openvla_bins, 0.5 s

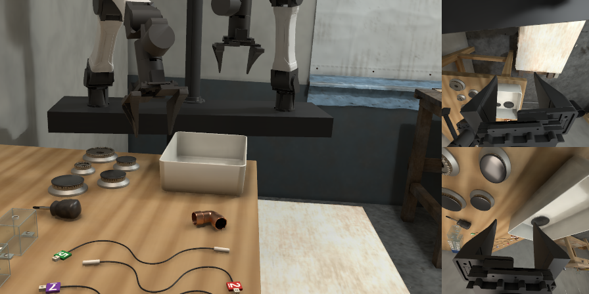R -152 -36 1075, 15 98 -13, 91 -8 40, 75. L 36 -216 1328, -6 96 27, 99 2 14, 75. Camera 384, 5 -96 -29

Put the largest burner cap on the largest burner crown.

211 148 96 91 124 109 254 128 128 128 128 128 128 255
